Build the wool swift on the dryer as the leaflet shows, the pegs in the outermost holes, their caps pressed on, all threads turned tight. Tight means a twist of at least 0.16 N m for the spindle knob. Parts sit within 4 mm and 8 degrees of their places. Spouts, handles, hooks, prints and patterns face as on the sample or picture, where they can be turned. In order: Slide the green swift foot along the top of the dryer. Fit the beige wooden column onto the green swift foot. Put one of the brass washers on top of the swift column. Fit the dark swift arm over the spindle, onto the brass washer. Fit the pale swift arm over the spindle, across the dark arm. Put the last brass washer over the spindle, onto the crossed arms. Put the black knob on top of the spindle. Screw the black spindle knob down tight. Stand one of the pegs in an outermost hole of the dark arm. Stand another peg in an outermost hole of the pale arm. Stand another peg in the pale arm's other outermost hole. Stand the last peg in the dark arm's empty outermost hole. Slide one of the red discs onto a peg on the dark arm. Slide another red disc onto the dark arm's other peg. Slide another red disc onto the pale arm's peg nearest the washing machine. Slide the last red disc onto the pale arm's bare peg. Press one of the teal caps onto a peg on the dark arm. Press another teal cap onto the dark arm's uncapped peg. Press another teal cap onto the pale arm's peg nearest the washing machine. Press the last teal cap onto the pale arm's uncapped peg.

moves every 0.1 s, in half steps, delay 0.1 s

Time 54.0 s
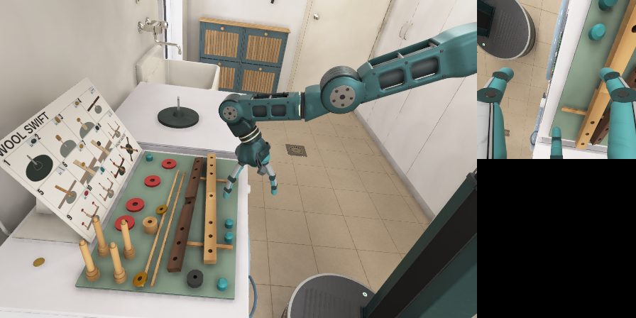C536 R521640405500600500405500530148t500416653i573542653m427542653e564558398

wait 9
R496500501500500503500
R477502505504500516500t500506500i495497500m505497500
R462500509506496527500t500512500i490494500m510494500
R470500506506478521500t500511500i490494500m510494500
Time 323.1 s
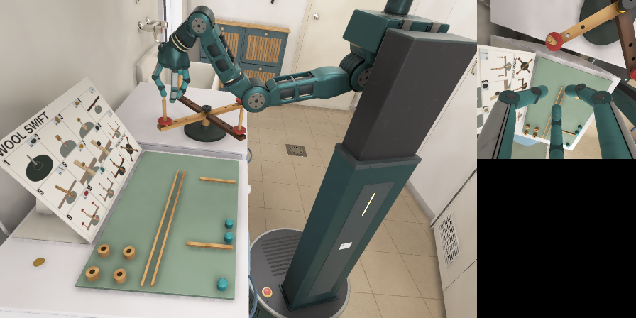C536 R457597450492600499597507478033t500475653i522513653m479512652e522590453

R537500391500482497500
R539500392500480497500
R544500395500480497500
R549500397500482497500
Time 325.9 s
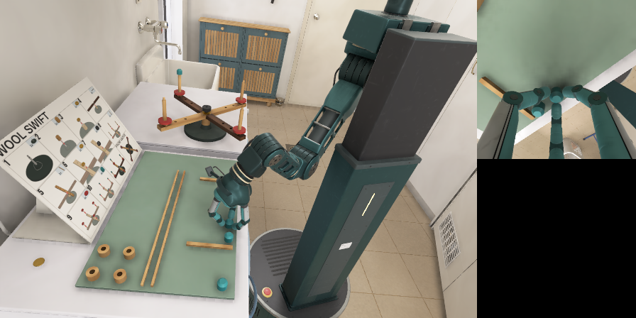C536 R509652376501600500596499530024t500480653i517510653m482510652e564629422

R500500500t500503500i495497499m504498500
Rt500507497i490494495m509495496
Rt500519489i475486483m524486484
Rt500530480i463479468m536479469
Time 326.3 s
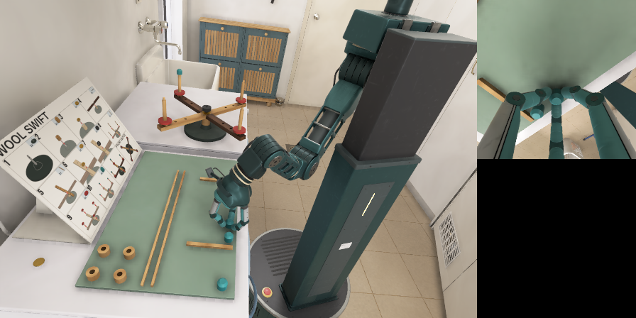C536 R510652376500600500596500530019t500482653i515509653m484509653e564629423

Rt500532478i461478464m538478466
Rt500531479
R500496500
R499480501i462478465
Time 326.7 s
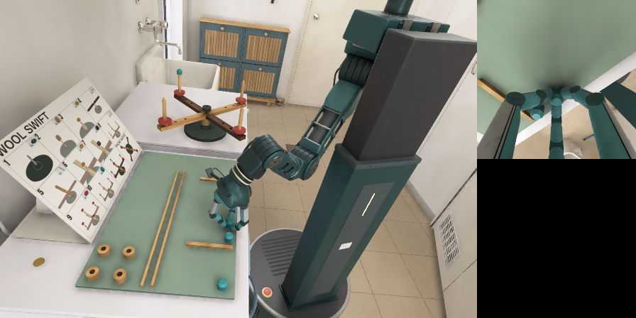C536 R510652376500600500596500530016t500484651i514508652m485509651e564629423

R493462507500502500500
R471456533501510501500
R447458563501518501500
R435462586500524500500
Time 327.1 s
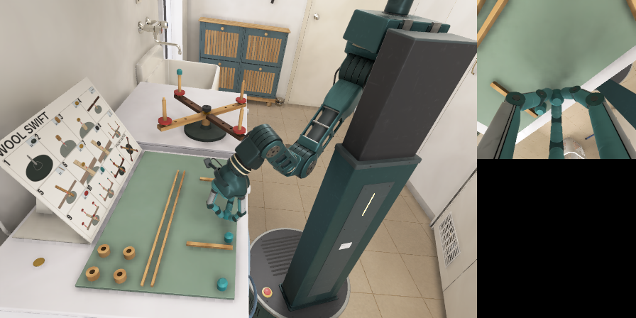C536 R506645381500600500597500525016t500484651i514508652m485509651e562627422

R435462591500526500500
R440464594500526500500
R445464596503526500500
R449464600503526500500
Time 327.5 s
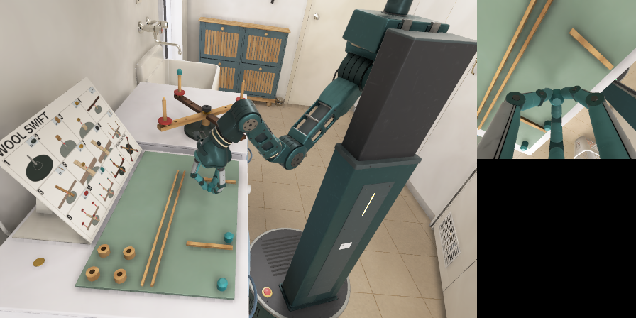C536 R493638400500600500600500507016t500484651i514508652m485509651e553624428

R453466602501526501500
R460466603500526500500
R465464606500526500500
R472464608500526500500
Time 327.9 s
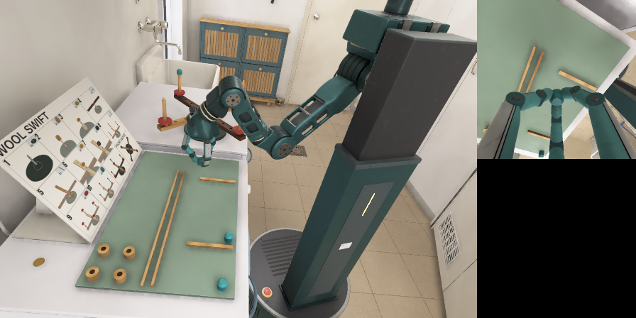C536 R484630420500600500599500489016t500484651i514508652m485509651e544621436

R477464610500526500500
R482466610501526499500
R485466607503526500500
R493472592501522501500
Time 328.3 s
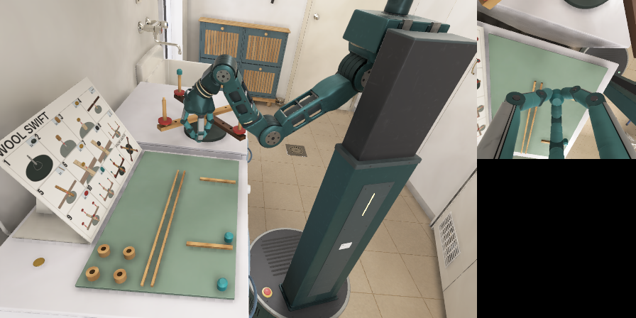C536 R479623443500600500596500471016t500484651i514508652m485509651e537617446

R498476571500516500500
R500486538500508500500
hold
hold
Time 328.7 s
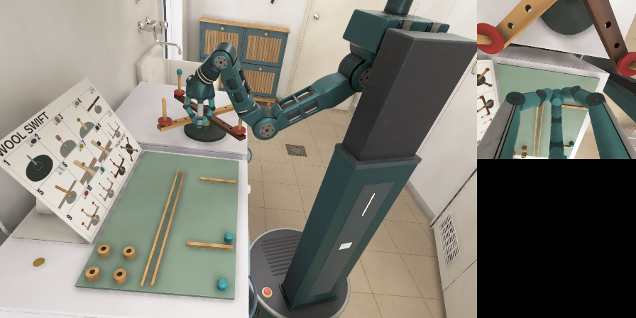C536 R479619455500600500592500461016t500484651i514508652m485509651e534615454

hold
hold
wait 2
R500502500
hold
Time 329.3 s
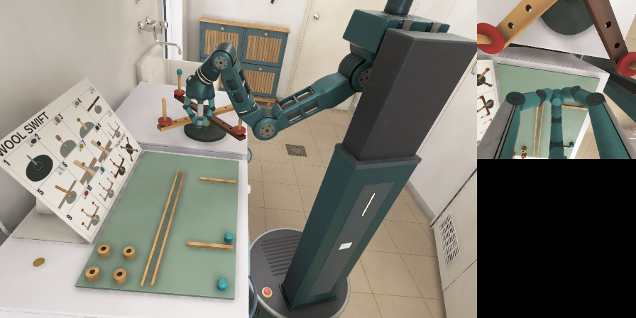C536 R479619455500600500592500461016t500484651i514508652m485509651e534615454

hold
hold
B498500498
B490500491
B480500480
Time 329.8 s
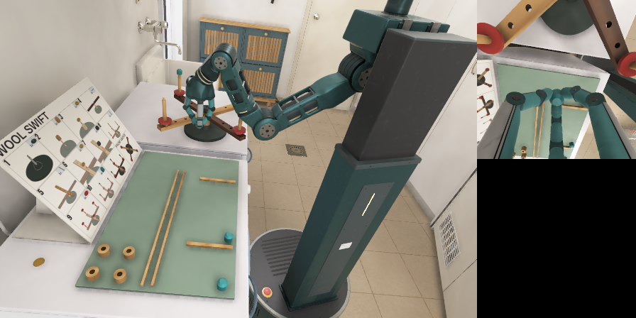C536 R479620455500600500592500461016t500484651i514508652m485509651e534615454

R503498497 B468501469
B458502460
R503498497500502500500 B449502452
B442503446
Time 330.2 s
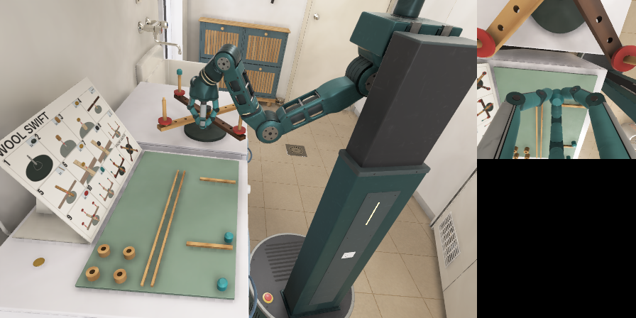C536 R483620455500600500589500454016t500484651i514508652m485509651e538615449

Rt500530480i461479465m538480467 B436503440
B431504435
Ri461479465m538480467 B428504433
Ri461479465m538480467 B429504433
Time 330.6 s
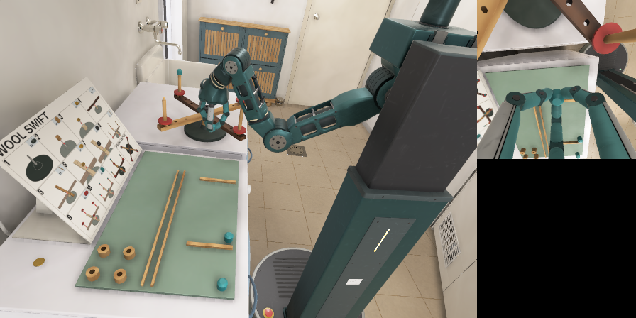C536 R491620450500600500580500439016t500484651i514508652m485509651e544615435

Ri461479465m538480467 B429504434
Ri461479465m538480467 B432504436
Ri461479465m538480467 B437504441
Ri461479465m538480467 B444503448
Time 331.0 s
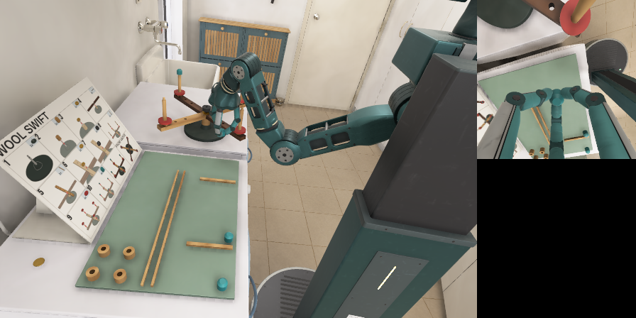C536 R499619443500600500567500425016t500484651i514508652m485509651e549615419

Ri461479465m538480467 B452503456
Ri461479465m538480467 B461502464
Ri461479465m538480467 B471501474
R500500503i461479465m538480467 B482501485
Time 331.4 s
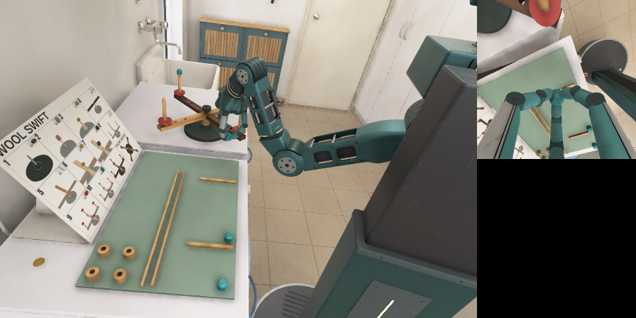C536 R505619438500600500556500417016t500484651i514508652m485509651e550615407

R499500501i461479465m538480467
Ri461479465m538480467
Ri461479465m538480467
Ri461479465m538480467
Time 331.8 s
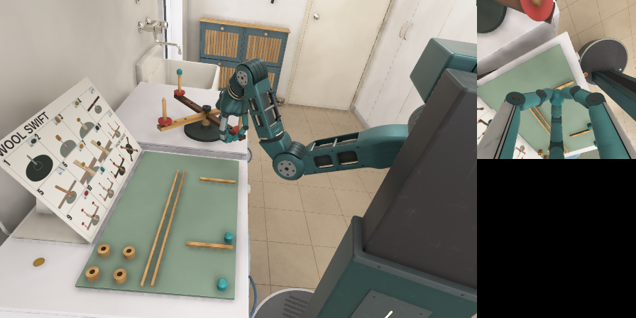C536 R505619436500600500554500416016t500484651i514508652m485509651e550615404

Ri461479465m538480467
R500500497i461479465m538480467
Ri461479465m538480467
Ri461479465m538480467
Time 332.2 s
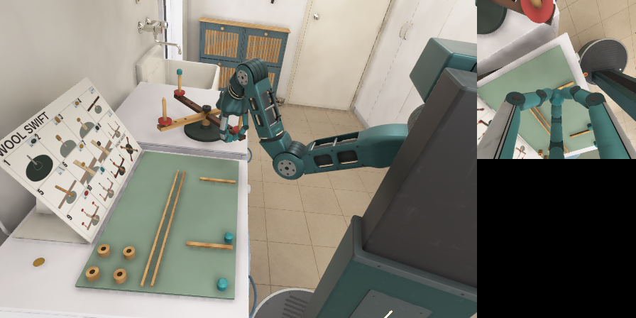C536 R505619436500600500554500416016t500484651i514508652m485509651e550615404

Ri461479465m538480467
Ri461479464m538480467
Ri461479464m538480467 B500500500
R501490516500504500500i461479465m538480467
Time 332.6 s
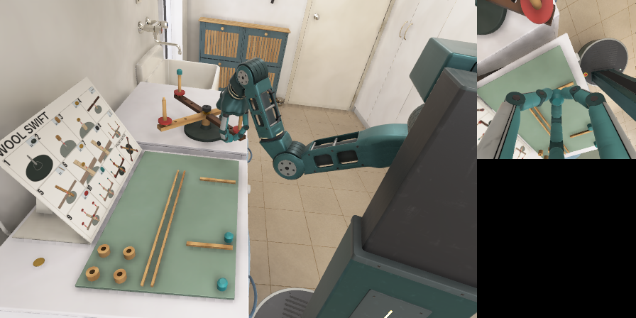C536 R505620437500600500554500416016t500484651i514508652m485509651e550615404

R503478544500510500500i461479465m538480467
R508462572500514500500i461479465m538480467
R513452590501518501500i461479465m538480467
R518446595501520501500i461479465m538480467
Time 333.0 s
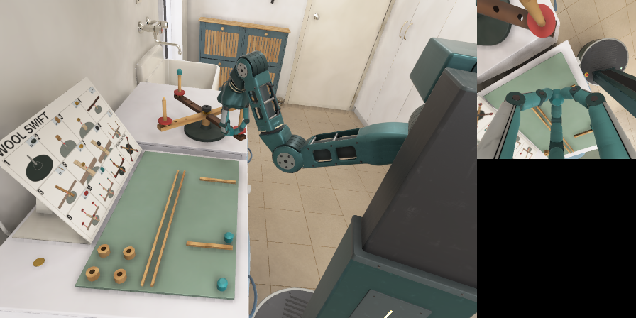C536 R506616444500600500549500413016t500484651i514508652m485509651e549610409

R524446596503520500500i461479465m538480467
R527450584501518499500i461479465m538480467
R525458567501514499500i461479465m538480467
R517474542501510501500i461479465m538480467
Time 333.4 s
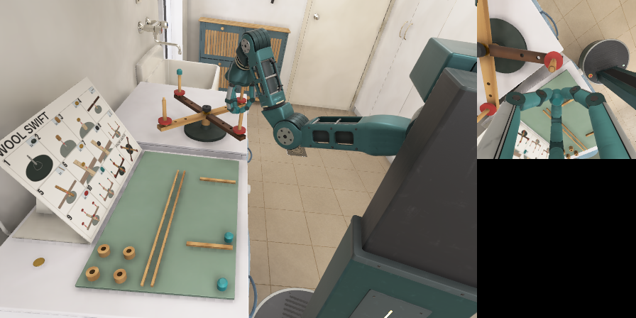C536 R510605463500600501536500407016t500484651i514508652m485509651e550598421

R508488517i461479465m538480467
Ri461479465m538480467
Ri461479465m538480467
Ri461479465m538481467
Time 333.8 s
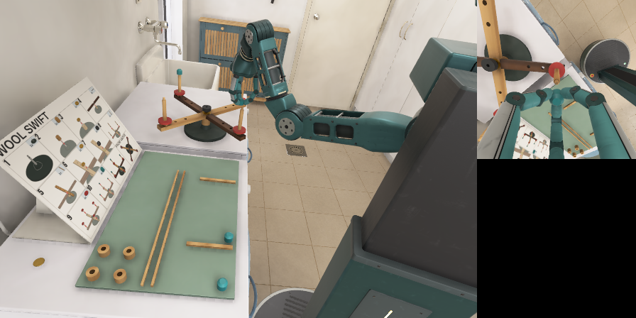C536 R512601469500600501532501405016t500484651i514508652m485509651e551595425

R507504504i461479465m538481467
R517508512i461479465m538481467
R519514515i461479464m538481467
R512518510i461479464m538481467
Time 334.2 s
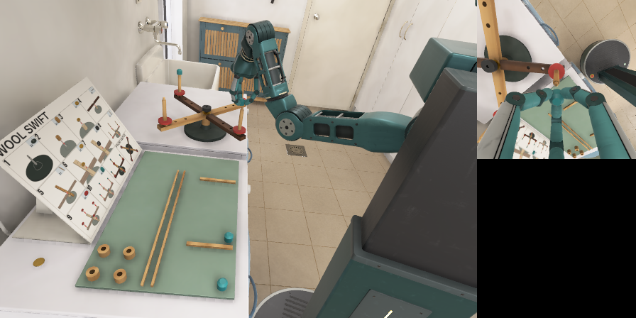C536 R514602470500600501532501405016t500484651i514508652m485509651e551596425

R506518503i461479464m538481467
R501516501i461479464m538481467
R500514500i461479464m538481467
R500514500i461479464m538481467
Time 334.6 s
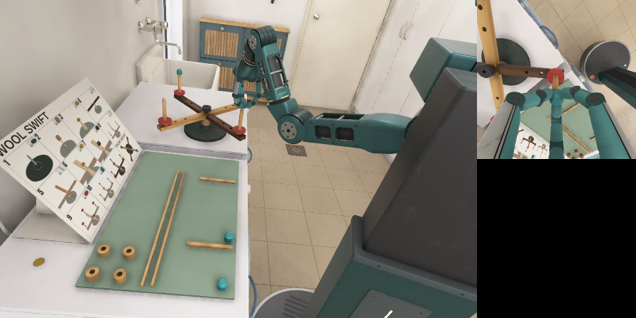C536 R515606471500600501532501405016t500484651i514508652m485509651e553599426

R500512500i461479464m538481467
R500510500i461479464m538481467
R500506500i461479464m538481467
Ri461479464m538481467
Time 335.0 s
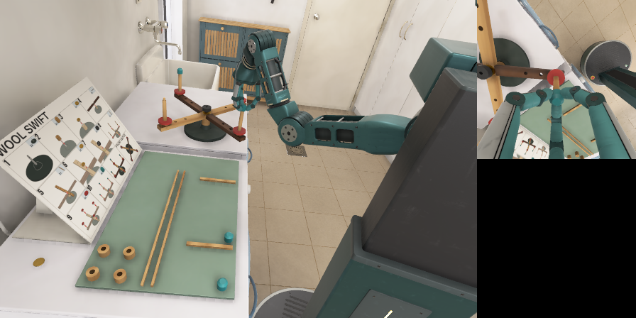C536 R515608471500600501532501405016t500484651i514508652m485509651e554600425

Ri461479464m538481467
Ri461480464m538481467
Ri461480464m538481467
R503508497i461480464m538481467
R507518493i461480465m538481467
R507528490i461480465m538481467
